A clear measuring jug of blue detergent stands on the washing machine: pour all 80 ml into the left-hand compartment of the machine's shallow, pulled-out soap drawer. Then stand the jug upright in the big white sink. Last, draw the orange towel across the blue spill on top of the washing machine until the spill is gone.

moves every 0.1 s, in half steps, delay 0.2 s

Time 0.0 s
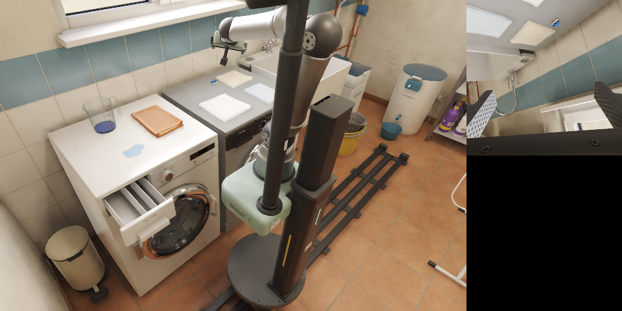C540 R496604550496556583401486505110e553554431

hold
R492502500498500502500
R480504499494502506500
R460506498487504513500
R438510499479508521500
R416516500473510527500
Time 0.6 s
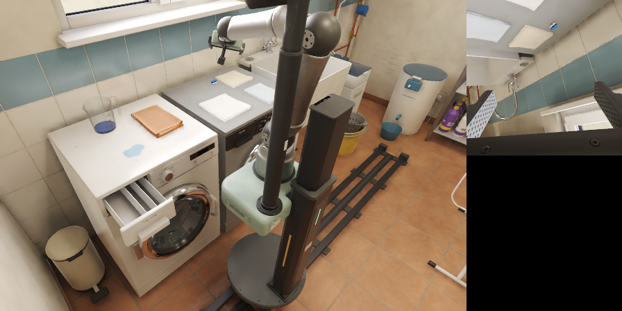C540 R491605549494560580402481507110e552553435

R402520496467512529500
R398522494465512530500
R398526496465514530500
R400528496465514530500
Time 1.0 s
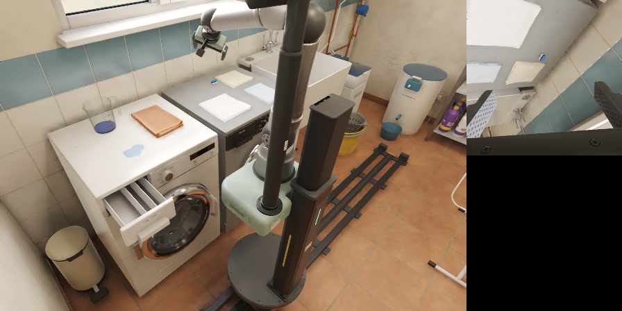C540 R470609549486575564410463523110e543550449

R400532496465514528500
R404536494465516524500
R404540494463518522500
R406542494463518520500
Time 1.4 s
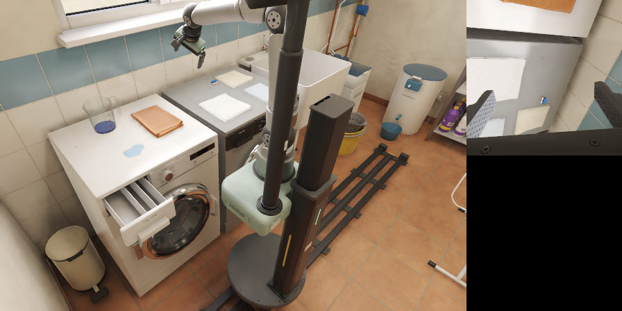C540 R448616548476586545422455544110e531551465

R408546496465516518495
R408548496465516516500
R410550494465518514486
R412552494464518512500
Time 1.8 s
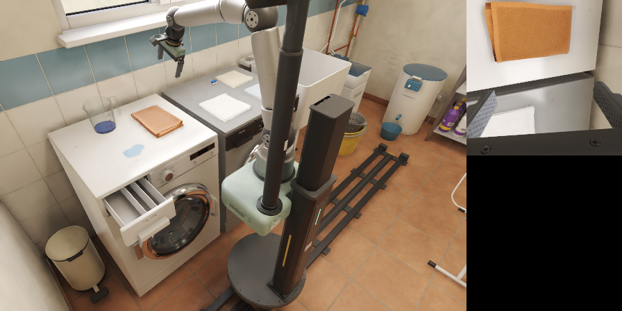C540 R430625547469592525434460564105e521555476

R416554494464518510485
R416558496464516510500
R416558496464516508485
R424554495466516505500
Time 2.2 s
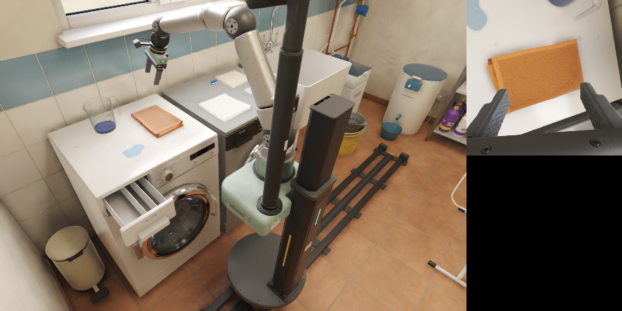C540 R408639545463593501449479583080e503568495

R430552495470514505495
R446540496478512505500
R464526498484508503500
R482512499492504502500
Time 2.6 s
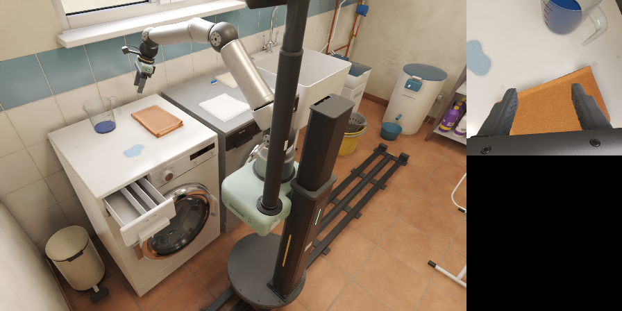C540 R392650544460590485459497591060e491581505

R494504500
hold
hold
R498502500
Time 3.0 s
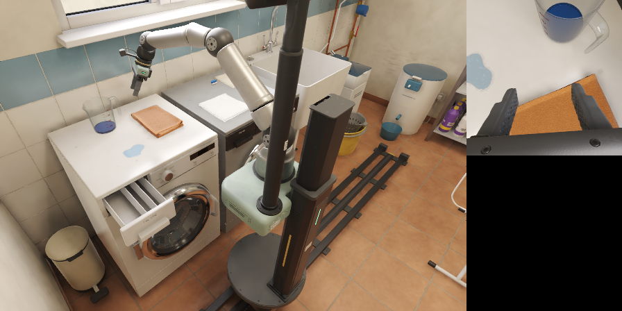C540 R390651544458589482460500592060e489584506

R490502496
R478506489500500502496
R457510480502500502500
R439514471504500502494
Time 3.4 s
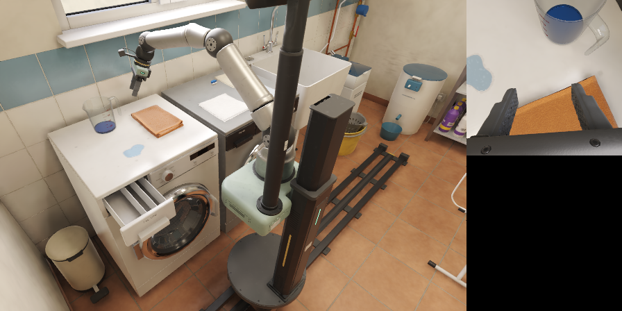C540 R388652543458589482460500592060e488584506

R422520461504500502500
R416522460504500504496
R414522460504500504500
R416524462504500504500
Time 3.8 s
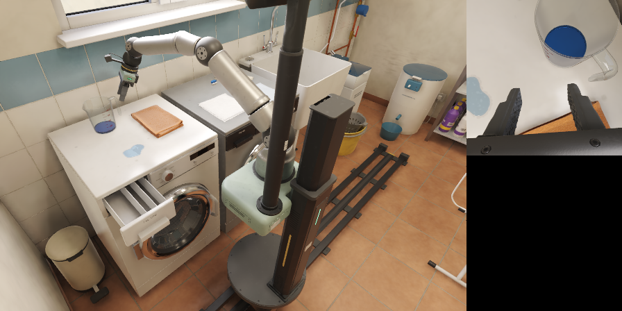C540 R371656535457589484460497592047e477594503

R429532467504500504500
R443538474
R457540484
R470542491
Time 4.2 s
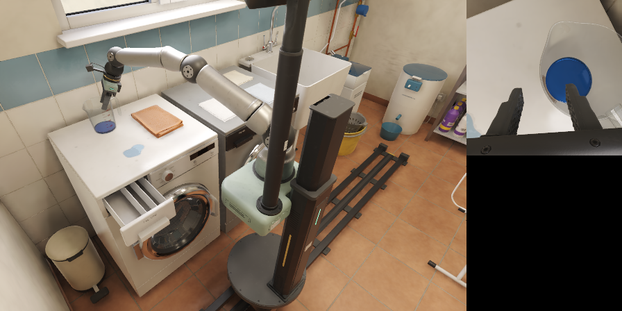C540 R355663528455588486460494592047e464609499

R480534495
R488524497
R494514496
hold
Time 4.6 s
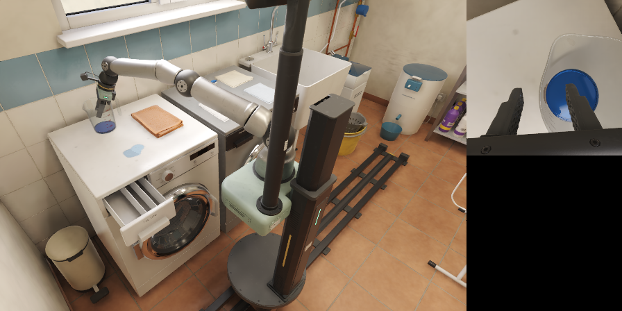C540 R351670526455588487460494592047e460618497

hold
R500500500500500500460
R500498500500500500460
R500498500500500500470
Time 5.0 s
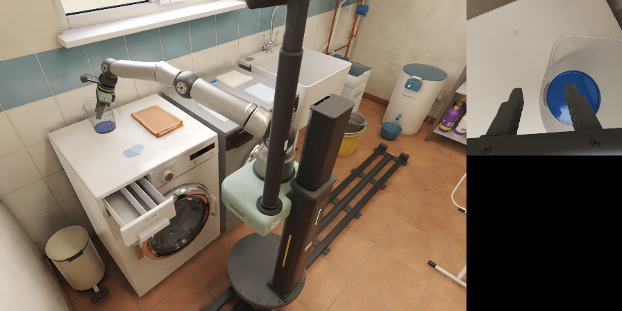C540 R350671526455588487460493592030e459620497

R500500500
hold
hold
R498486500
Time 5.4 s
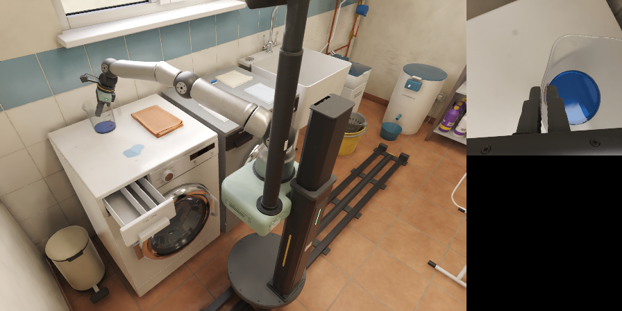C540 R350671526455588487460494592006e459620497

R498472498502502500500
R500462490502516502500
R501458480502530502500
R503466474502540500500
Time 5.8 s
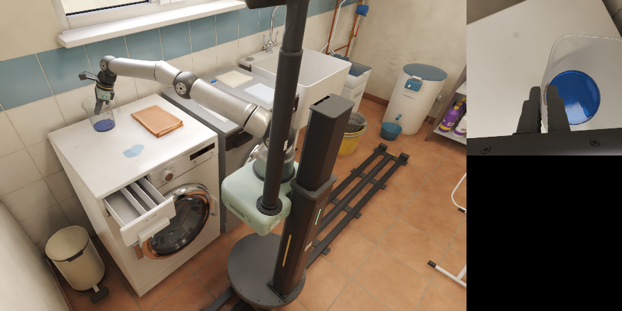C540 R350667525454588488463493592006e459620497

R503482472502546500500
R505490474502548502500
R505492474500546502500
R503498476500546500500
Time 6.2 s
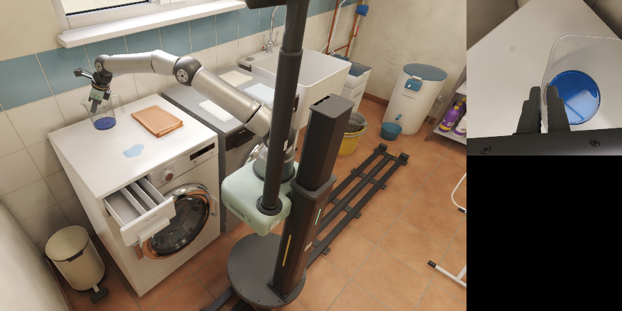C540 R350662520453588504494493600006e463603489

R503500478500546498500
R505498478502548500500
R507502482502548500500
R507506482500546500500
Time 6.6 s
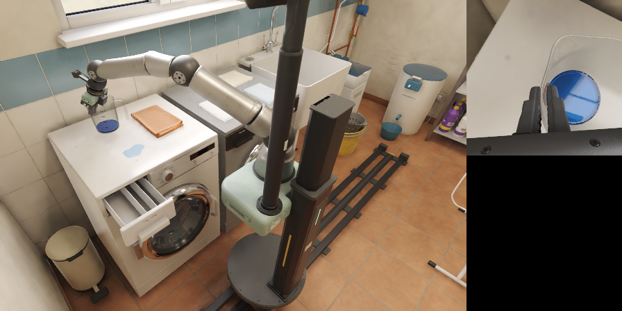C540 R351661514457588520530493595006e462597476

R507508486500546500500
R509510486502546500500
R511518487502546500500
R510524492502538500500
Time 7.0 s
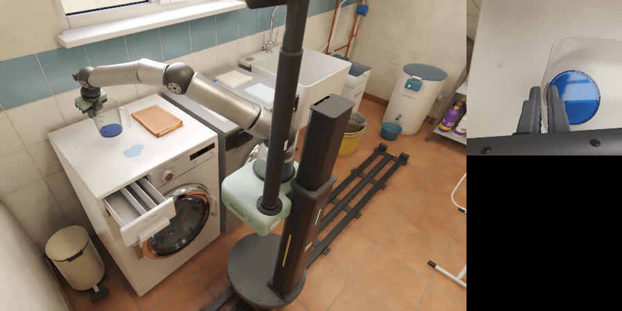C540 R353663511467588534562493578006e459599466

R508528494500530500500
R504526496500516500500
R502522498
R502512500
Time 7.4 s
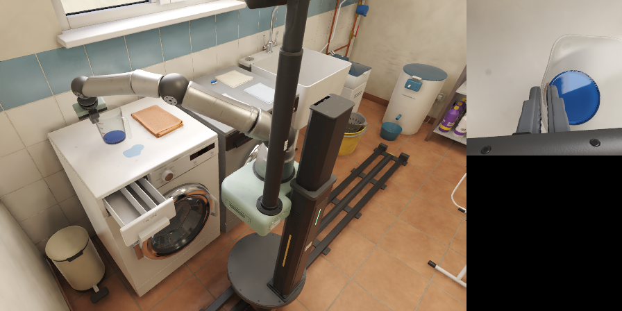C540 R355669509477588542581493559006e454606459

hold
R500498500500502498500
hold
R502500500502500500500
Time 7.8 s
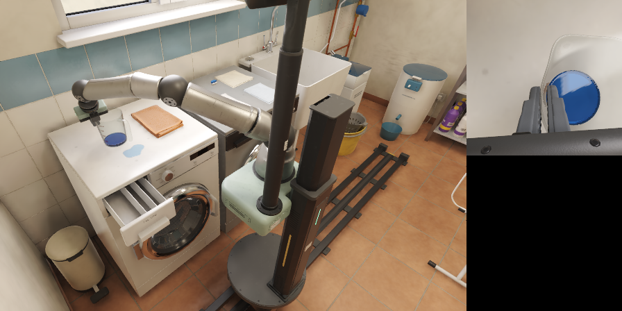C540 R355671509478588542581493558006e454607459

R502498500
hold
R500500500500500500539
hold
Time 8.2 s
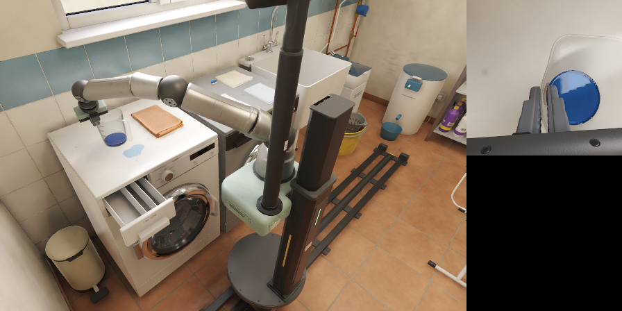C540 R355671509477588542581493558006e454606459

R500500498498500498500
R502492494
R506478490
R509452480
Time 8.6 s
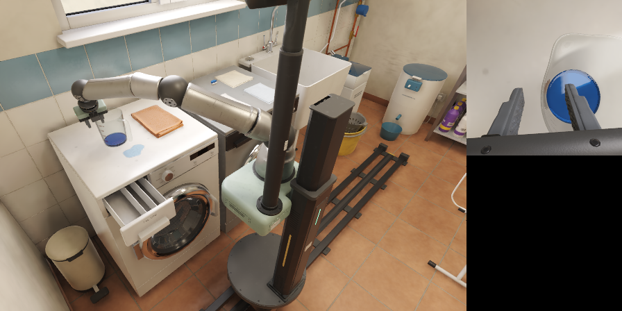C540 R355670508478588541581493558045e454606459

R515432473
R535424470498496502500
R555430470494488506506
R577452479492478506500
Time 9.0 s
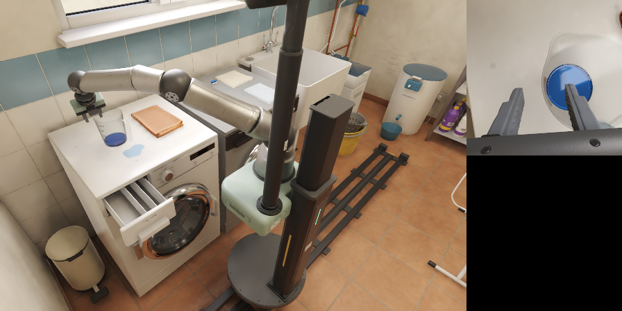C540 R359657503477588541580494559045e460595455

R594480488494470504510
R602496492496466502500
R606500491498466500514
R602504494498468498500
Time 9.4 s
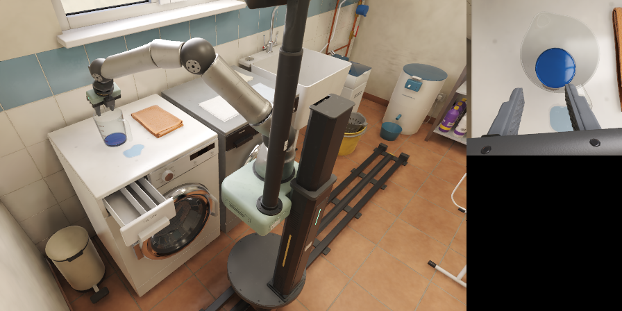C540 R376650499466588532568500573045e476576454

R592506494498470496500
R568506497498478498500
R544504498500486498500
R522504497
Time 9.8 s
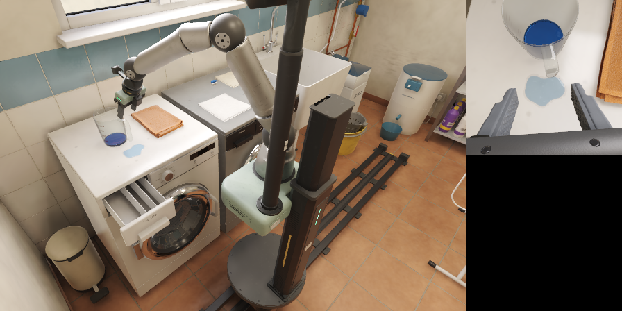C540 R398651498459589522548501588059e499560459

R506502500500498498500
hold
hold
R496508502
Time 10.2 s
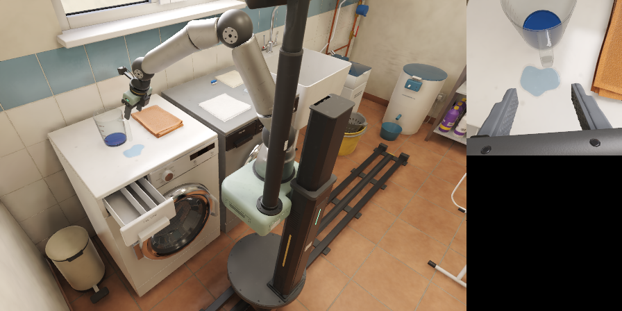C540 R401651498460589520545500590059e502559460

R490518506500500500496
R481534513500498500500
R473548517500496500491
R465562522498496502500
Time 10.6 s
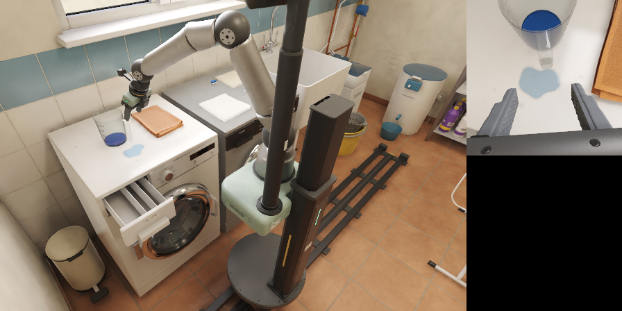C540 R399655499460589520544500590059e498561461

R463568524498496502497
R465564522
R471556515500498500500
R476548511
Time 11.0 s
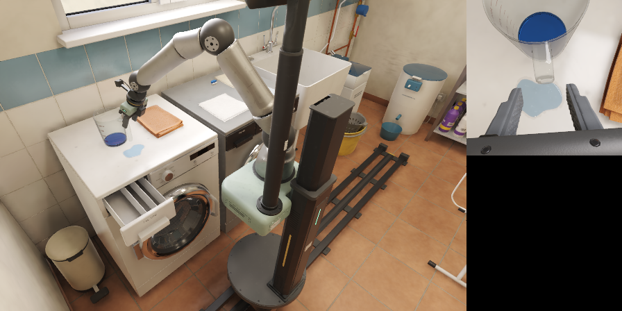C540 R391670504459589518542501591048e486568466

R480542511
R484532507
R490520504
R496510502
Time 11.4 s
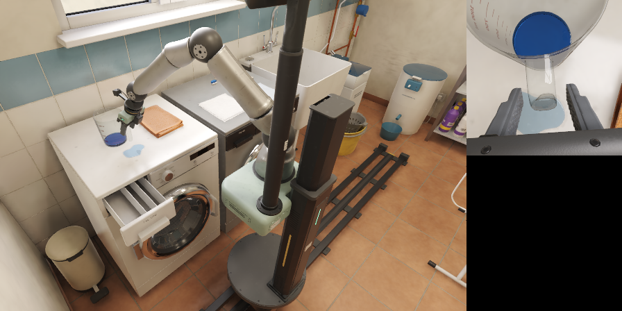C540 R387678506459589518541501591048e480573469

hold
hold
R500500500500500500460
R500500500500500500460
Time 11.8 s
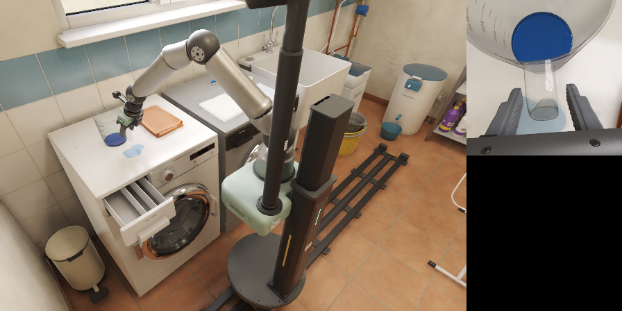C540 R386680506458589518541501591048e478575469

R500500500500500500460
hold
hold
R500500500500500500500
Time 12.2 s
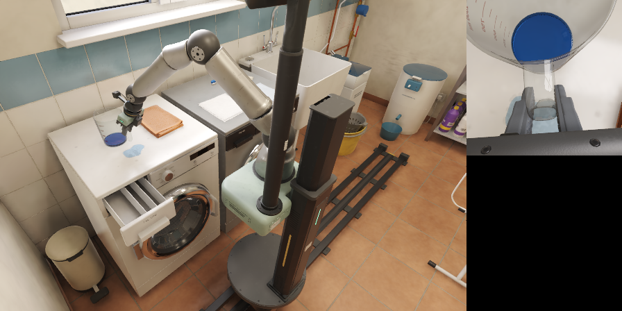C540 R386680506458589518541501591022e478575469

hold
hold
R502492500500500500500
R502482500
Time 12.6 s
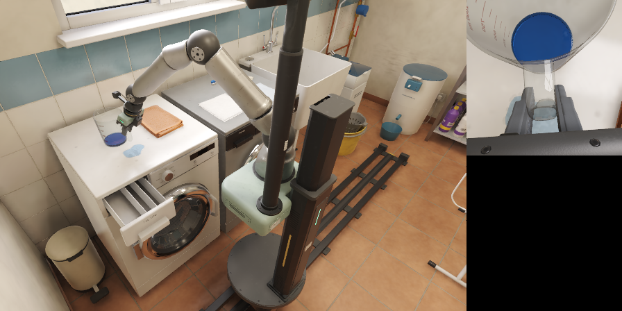C540 R386680506458589518541500591022e478575469

R502462500
R504446496
R509440488
R513446483
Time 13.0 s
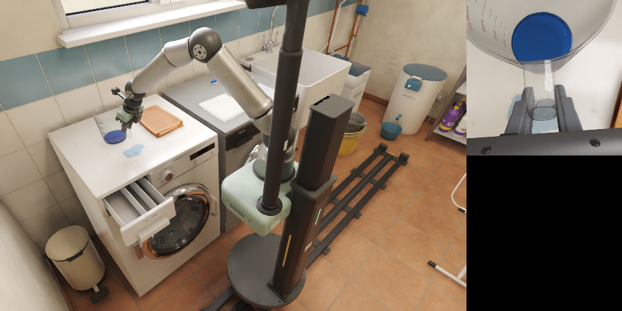C540 R387673506459589518541500591022e482572468

R513462485
R510478492
R502488496
hold
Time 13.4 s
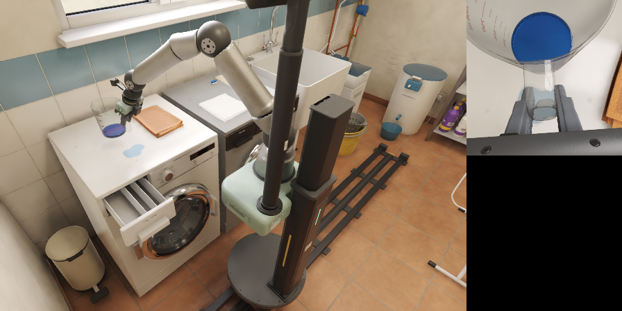C540 R389665503459589518541500591022e487567466

R500498500
hold
R500498498502500502500
R499498488502504502500
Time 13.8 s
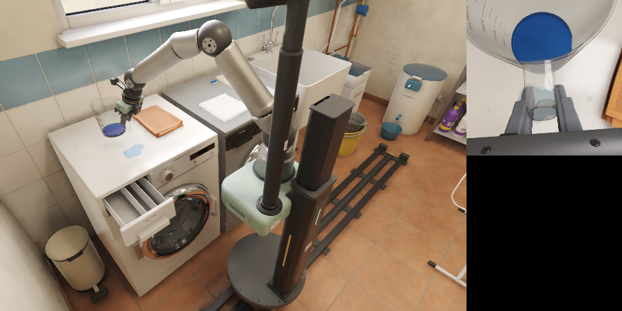C540 R389664503459589518541500591022e487567465

R499496474500512500500e494500464
R500496450500522500500
R501496426500532500500
R502496412498538498500
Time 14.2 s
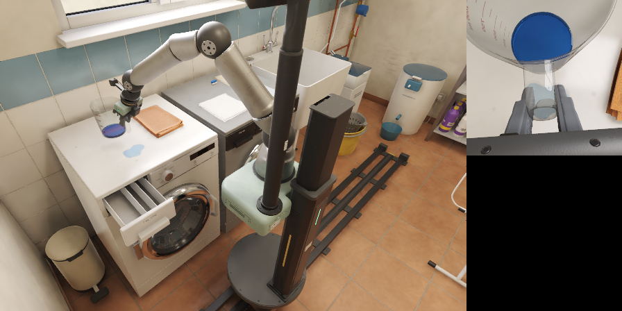C540 R389664499461590521547500588022e487567461

R502494406496540496500
R502494406494542496500
R504494404492542496500
R504494406490540496500
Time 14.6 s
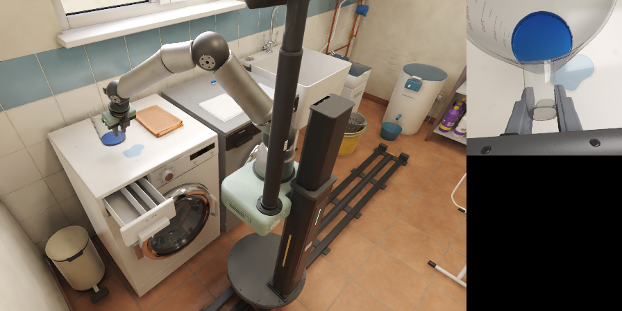C540 R390663476473592530574500567022e485570440

R502492406488538495500
R502492408486538493500
R502492410484536493500
R502490410480536497500
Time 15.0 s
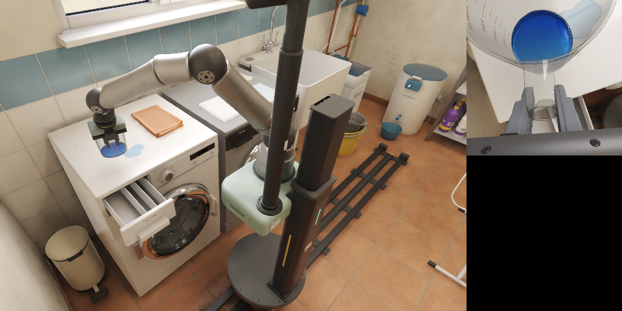C540 R391662455487595527591501541022e483574430

R502490412478536497500
R500490414476534497500
R498490414476532497500
R500492416474528499500
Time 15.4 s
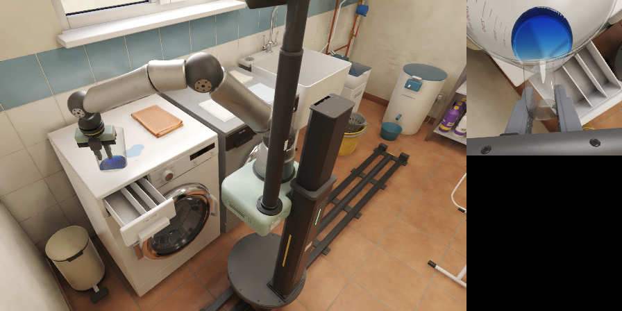C540 R391660438496599514599502517022e481577428

R500496414472526501500
R498500416470524501500
R496506416470522503500
R497512420470520505500
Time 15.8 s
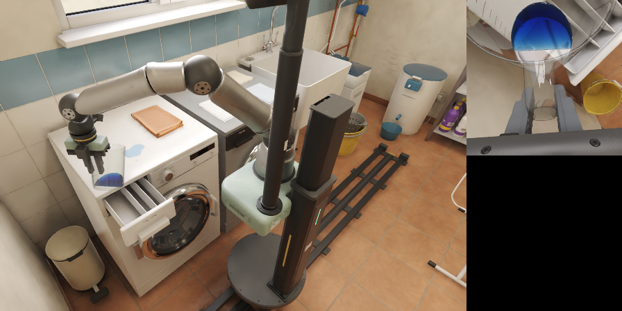C540 R391659416497599490600502492022e480578427

R497514422468516505500
R497514426468514505500
R497514434468512507500e502498502
R500512454468510507500
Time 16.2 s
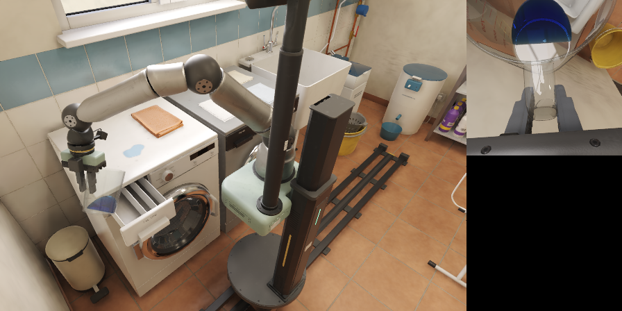C540 R390662398491594466597502478022e480577427

R503508478466506507500
R506504506468504509500
R509502524470502509500
R509502530472500507500
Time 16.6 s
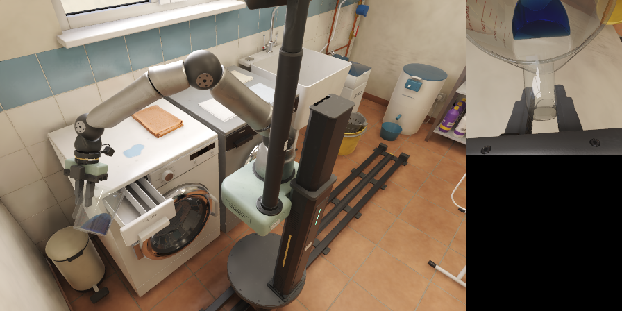C540 R390664391484583446596501472022e481576431

R507504532474498507500
R507504528478498507500
R507504524480500507500
R507502520482500505500
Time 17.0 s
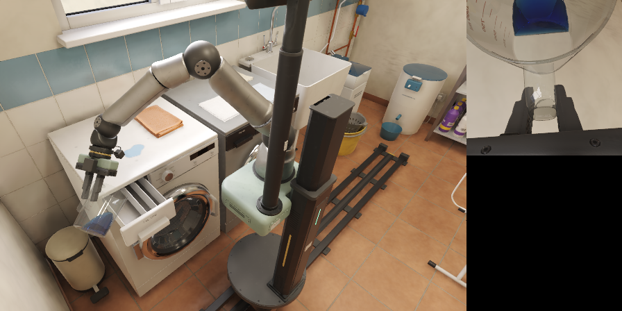C540 R392665397479569430596501472022e480574442

R507498520484500503500
R507494518486500503500
R505490518488500503500
R505490518488498503500
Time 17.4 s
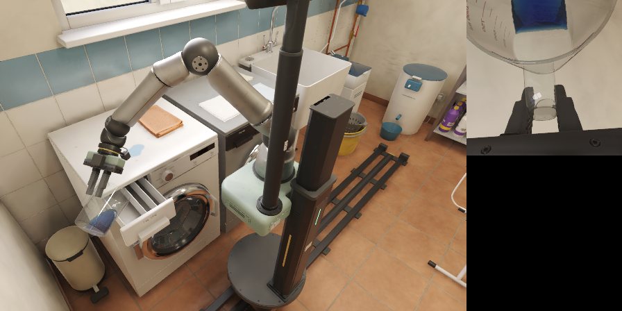C540 R394665402476557421596501471022e478574450

R505490518486498505500
R505490518486500505500
R505490518486500505500
R507490518486500503500
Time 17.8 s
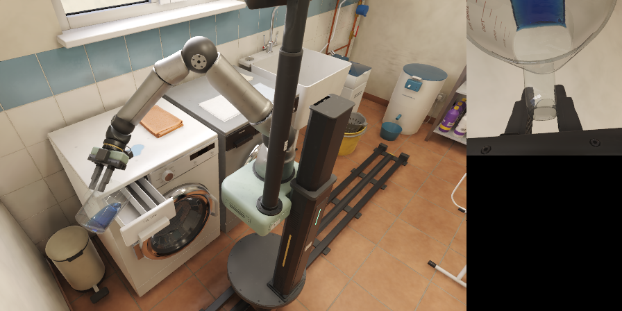C540 R395663406475549416596501472022e477575453

R507492518486500503500
R505492518486500505500
R505492518486500505500
R505492520486500505500
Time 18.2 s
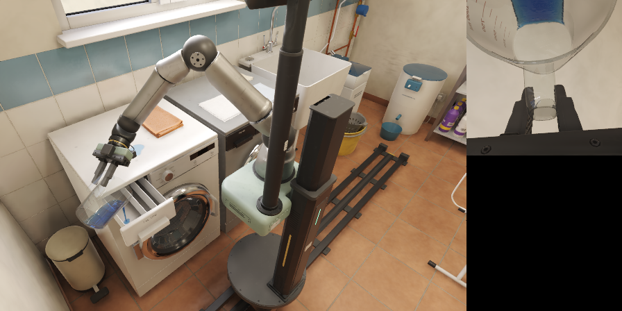C540 R396661410474538411596501472022e476576459

R505492518488500505500
R505494516488500503500
R505496512490500502500
R502498508
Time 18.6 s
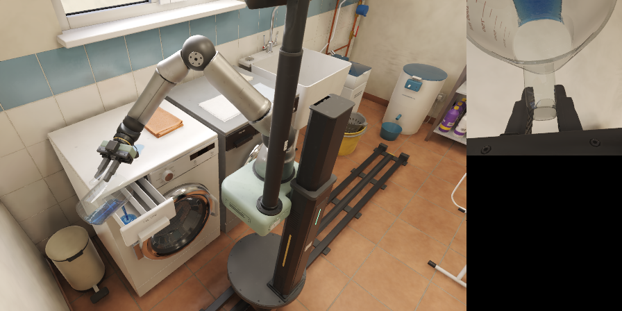C540 R397659413473530408596501472022e475577462

hold
hold
hold
R500498502496500500500
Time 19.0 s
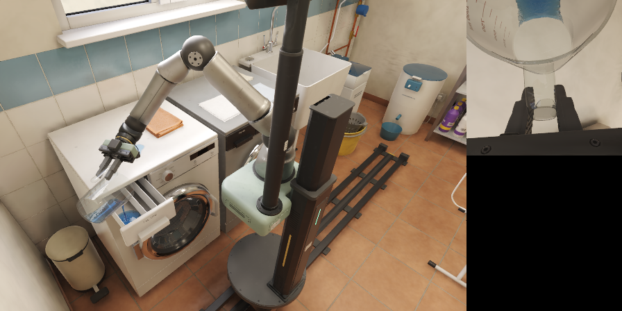C540 R397659415473527408596501472022e475577464

R500496504494500500500
R500496506494500500500
R500496506494500500500
R502498506494500502500
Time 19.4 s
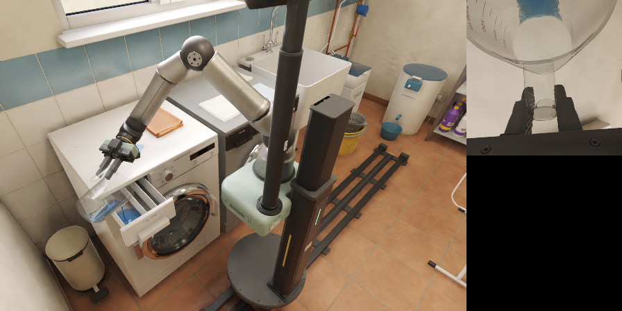C540 R397659415473524407596500472022e474578465

R502498506496500502500
R502498506496500500500
R502498506496500500500
R502498506496500502500
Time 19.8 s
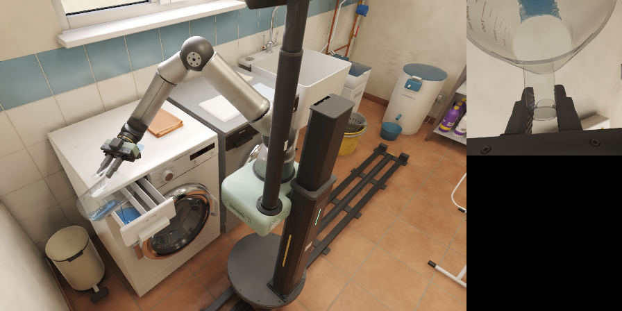C540 R398658417472520406596500472022e474579466

R502498506496500502500e496504498
R502500506494500502500
R502500504
R500498508496500500500
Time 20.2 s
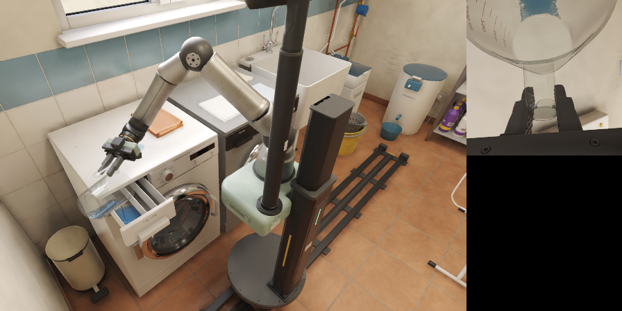C540 R398658418472517405596500472022e473580467

R502498506496500500500
R502498506494500502500
R502498506494500502500
R502498506496500500500
